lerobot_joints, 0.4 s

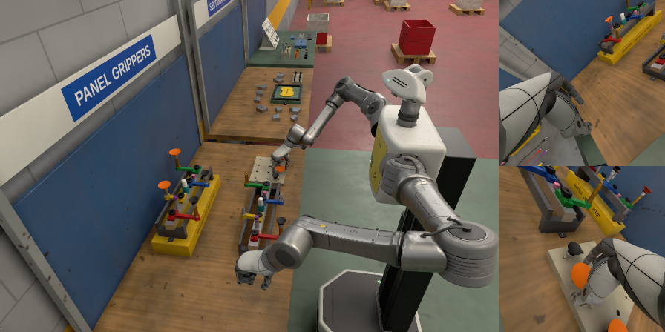R joints 38 82 -81 114 33 -19 43, 533 -371 42, 0 -1 -100, 83 56 0, 38, tips 12 13 134, 16 88 135, 7 47 80, -11 44 71. L joints 95 117 -104 121 95 -41 11, 502 551 333, 0 0 -100, -98 20 0, 26, tips 14 -21 134, 16 -80 136, 7 -47 80, -11 -44 71. Torso joints 844. Base. Camera 372 1093 1134, 18 -79 -58, -98 -19 -5
{"right_j1.pos": 38.5, "right_j2.pos": 81.6, "right_j3.pos": -80.7, "right_j4.pos": 114.0, "right_j5.pos": 33.3, "right_j6.pos": -18.8, "right_j7.pos": 42.6, "right_grip.pos": 37, "right_thumb_x.pos": 12.5, "right_thumb_y.pos": 13.3, "right_thumb_z.pos": 133.8, "right_index_x.pos": 16.5, "right_index_y.pos": 87.5, "right_index_z.pos": 135.1, "right_middle_x.pos": 7.1, "right_middle_y.pos": 47.1, "right_middle_z.pos": 79.7, "right_ring_x.pos": -10.6, "right_ring_y.pos": 43.8, "right_ring_z.pos": 71.2, "left_j1.pos": 95.5, "left_j2.pos": 117.0, "left_j3.pos": -103.7, "left_j4.pos": 120.8, "left_j5.pos": 94.6, "left_j6.pos": -40.7, "left_j7.pos": 10.6, "left_grip.pos": 25, "left_thumb_x.pos": 13.8, "left_thumb_y.pos": -21.2, "left_thumb_z.pos": 133.9, "left_index_x.pos": 16.4, "left_index_y.pos": -80.4, "left_index_z.pos": 135.6, "left_middle_x.pos": 6.8, "left_middle_y.pos": -46.8, "left_middle_z.pos": 79.8, "left_ring_x.pos": -10.9, "left_ring_y.pos": -43.7, "left_ring_z.pos": 71.4, "t1.pos": 843.9, "forward.pos": 0.0, "left.pos": 0.0, "turn_left.pos": 0.0}

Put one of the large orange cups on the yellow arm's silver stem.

{"right_j1.pos": 38.5, "right_j2.pos": 81.6, "right_j3.pos": -80.7, "right_j4.pos": 114.0, "right_j5.pos": 33.3, "right_j6.pos": -18.8, "right_j7.pos": 42.6, "right_grip.pos": 31, "right_thumb_x.pos": 13.0, "right_thumb_y.pos": 15.2, "right_thumb_z.pos": 133.9, "right_index_x.pos": 16.5, "right_index_y.pos": 81.1, "right_index_z.pos": 135.1, "right_middle_x.pos": 7.1, "right_middle_y.pos": 47.1, "right_middle_z.pos": 79.8, "right_ring_x.pos": -10.6, "right_ring_y.pos": 44.1, "right_ring_z.pos": 70.5, "left_j1.pos": 95.5, "left_j2.pos": 117.0, "left_j3.pos": -103.7, "left_j4.pos": 120.8, "left_j5.pos": 94.6, "left_j6.pos": -40.7, "left_j7.pos": 10.6, "left_grip.pos": 25, "left_thumb_x.pos": 13.6, "left_thumb_y.pos": -20.8, "left_thumb_z.pos": 134.4, "left_index_x.pos": 15.8, "left_index_y.pos": -80.1, "left_index_z.pos": 135.6, "left_middle_x.pos": 6.8, "left_middle_y.pos": -46.6, "left_middle_z.pos": 79.8, "left_ring_x.pos": -10.9, "left_ring_y.pos": -43.9, "left_ring_z.pos": 71.0, "t1.pos": 843.9, "forward.pos": 0.0, "left.pos": 0.0, "turn_left.pos": 0.0}
